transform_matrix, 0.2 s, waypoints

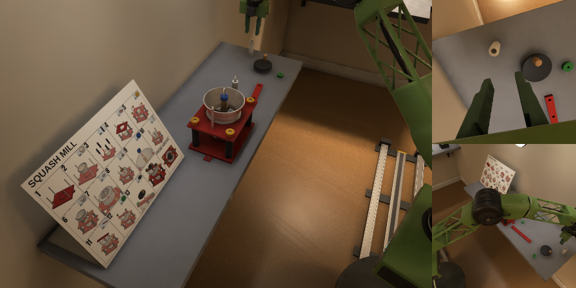R 1015 -290 126, -1 1 -100, -96 -27 1, 34. Base. Camera 247 839 855, 45 -53 -72, -75 -66 1
matrix: 0.267 -0.964 -0.009 1.015 -0.964 -0.267 0.006 -0.290 -0.008 0.007 -1.000 0.126; gripper: 0.034
base: 0.000 0.000 0.000

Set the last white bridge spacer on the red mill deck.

matrix: 0.259 -0.966 -0.003 1.030 -0.966 -0.259 -0.001 -0.315 0.000 0.004 -1.000 0.110
